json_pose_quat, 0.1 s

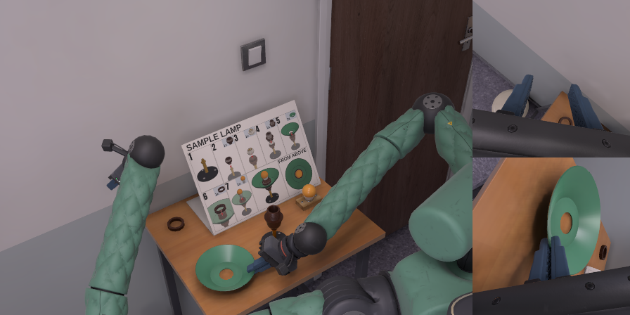R 396 418 29, 17 75 -64, 14 62 77, 3. L 562 755 285, 49 51 -71, 79 -61 10, 51. Camera -622 494 1220, 79 -5 -61, -11 -99 -7
{"right": {"position": [0.396, 0.418, 0.029], "rotation": [0.046, 0.101, 0.899, 0.423], "gripper": 0.003}, "left": {"position": [0.562, 0.755, 0.285], "rotation": [0.123, -0.822, -0.424, -0.360], "gripper": 0.051}}

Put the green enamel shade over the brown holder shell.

{"right": {"position": [0.397, 0.414, 0.056], "rotation": [0.048, 0.105, 0.899, 0.422], "gripper": 0.000}}
